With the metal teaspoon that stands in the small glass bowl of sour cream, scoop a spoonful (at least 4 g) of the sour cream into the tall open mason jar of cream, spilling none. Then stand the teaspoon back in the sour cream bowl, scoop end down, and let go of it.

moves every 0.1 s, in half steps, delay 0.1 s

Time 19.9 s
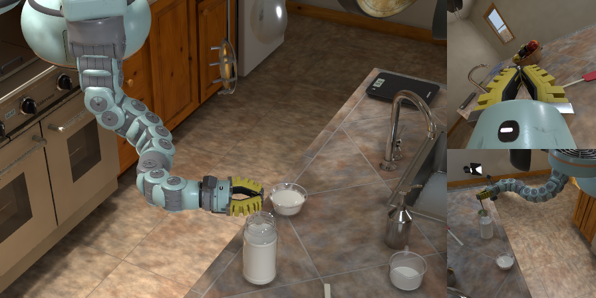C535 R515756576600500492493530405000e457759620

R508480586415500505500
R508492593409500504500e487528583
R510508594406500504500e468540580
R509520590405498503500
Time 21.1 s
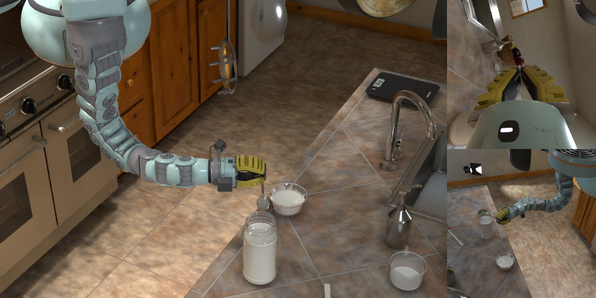C535 R519774621600499500499400494000e435779647

R511512602492472499500
R510510604497470500500
R512508603497470500500
R512508600497470500500
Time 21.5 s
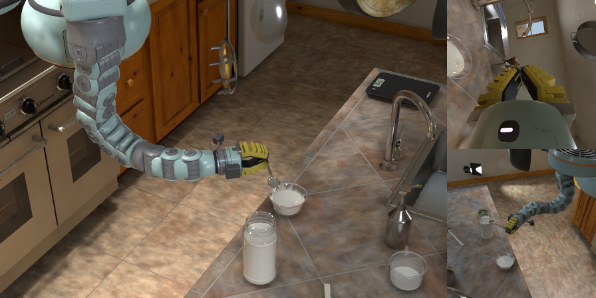C535 R522777643598500521500400498000e435778653

R512506600497470500500e512500514
R512506597500470500500e515500511
R513510589501472502500
R512518579504474502500
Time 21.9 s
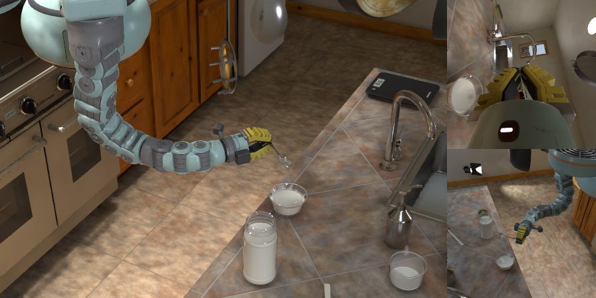C535 R525778664591500541500400499000e439778656

R508534556511480507500
R505550530519488513500
R504564507527496516500
R506568495533500520500
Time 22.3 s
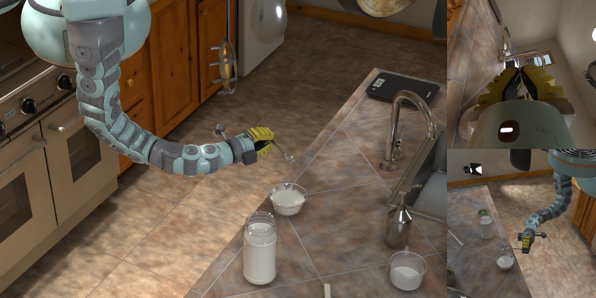C535 R526788672587500550508401485000e443780657

R507564486531500521500
R507554484530498519500
R507544484528500518500
R508536482524500516500
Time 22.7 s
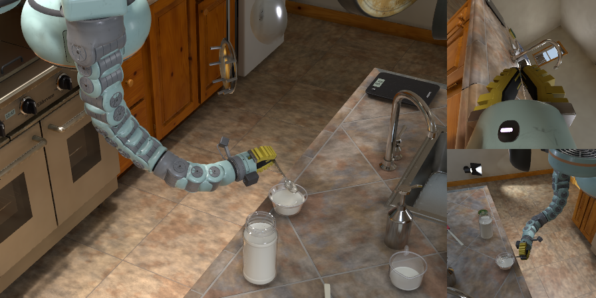C535 R528800670587499550520410463000e447783653

R508530485515500511500
R507526486508500506500
R505520490
R505512493
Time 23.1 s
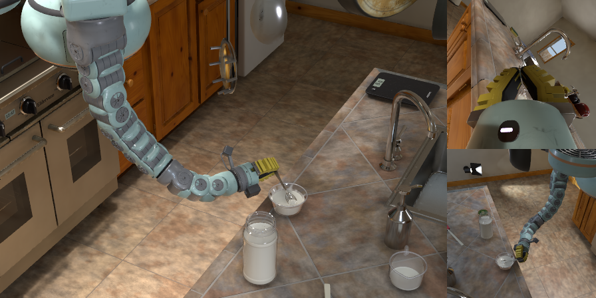C535 R529806667587499550525414455000e450784648

R502506499
hold
hold
hold
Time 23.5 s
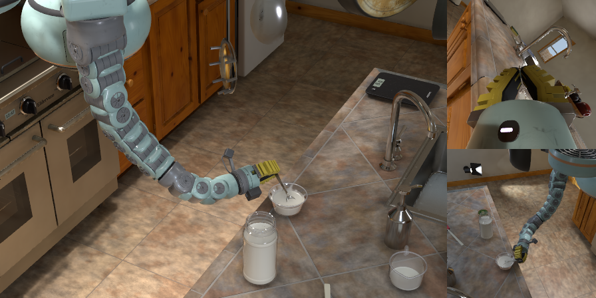C535 R529806667587500550525414455000e451784647

hold
hold
R499502498
hold
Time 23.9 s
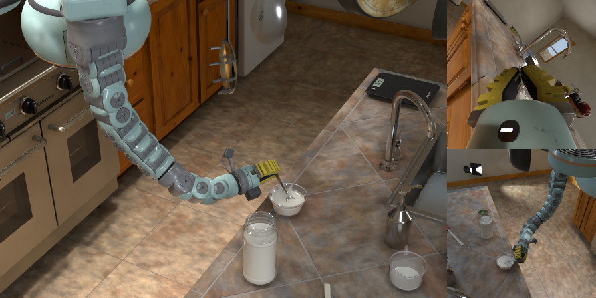C535 R529807667587500550525414456000e451784647

hold
hold
R498500501501500502524
hold
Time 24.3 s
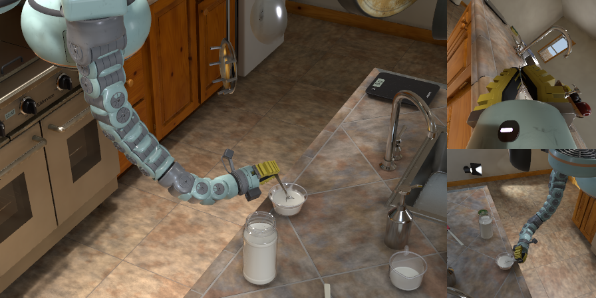C535 R529807667587500550526414455000e451784647

R500500500500500500500
hold
hold
hold
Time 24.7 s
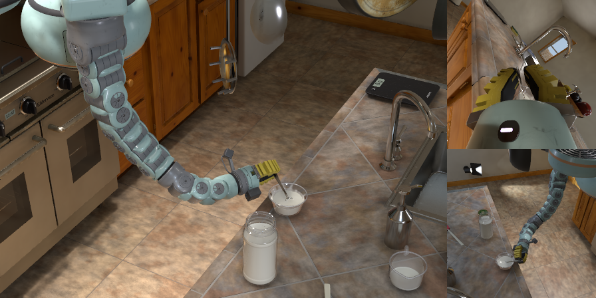C535 R529807667587500550526414455021e451784647

hold
hold
R497500500
R490500495
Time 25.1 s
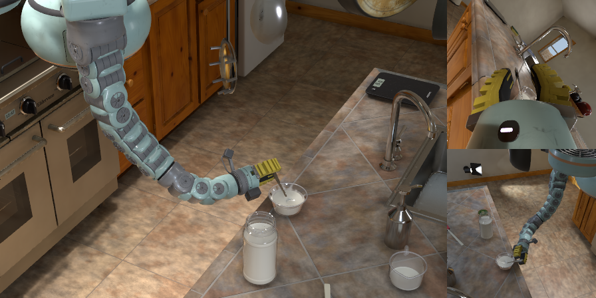C535 R529807667587500550526414455032e450784647

R480500489
R462492477
R444486469
R432476461e431506496
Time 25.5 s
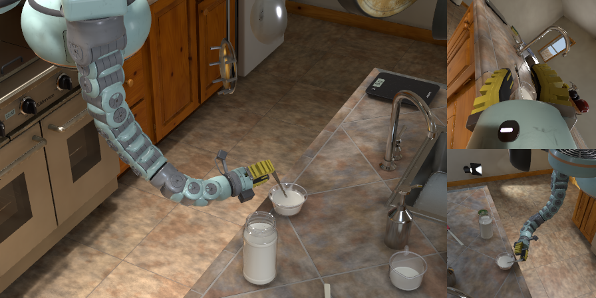C535 R521805662587500550526414455032e442785649

R429470458e428504493
R439470466
R456480477
R478490487
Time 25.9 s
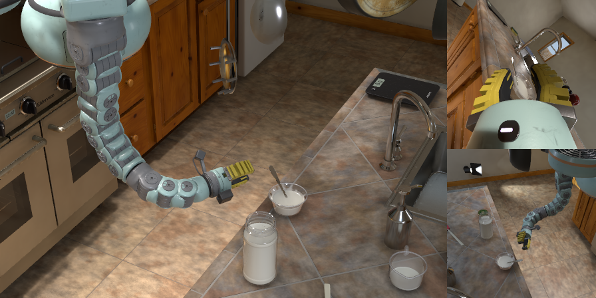C535 R508800655587501549526414455032e430785648

hold
hold
R500500500
hold
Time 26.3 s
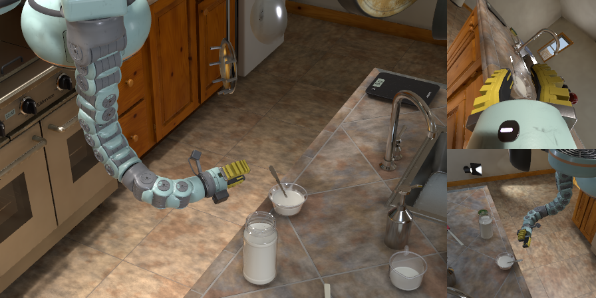C535 R507799654587500550525414455032e429785648

hold
hold
hold
hold
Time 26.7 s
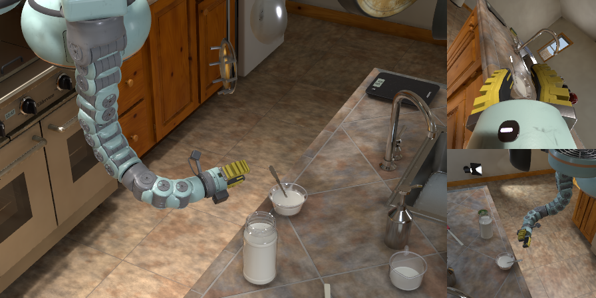C535 R507799654587500549525414455032e429785648

hold
hold
hold
hold
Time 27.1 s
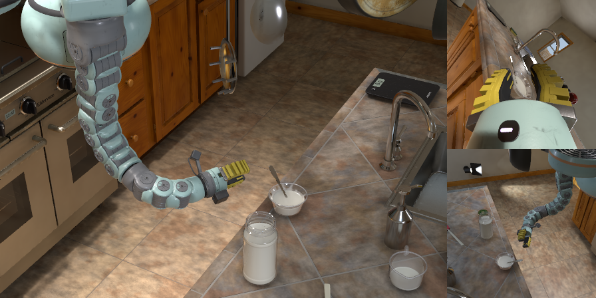C535 R507799654587500550525414455032e429785648

hold
hold
hold
hold
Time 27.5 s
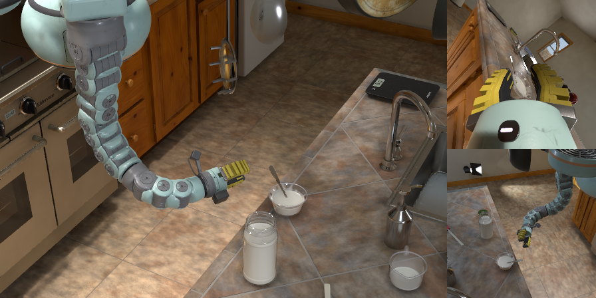C535 R507799654587500550525414455032e429785648

done
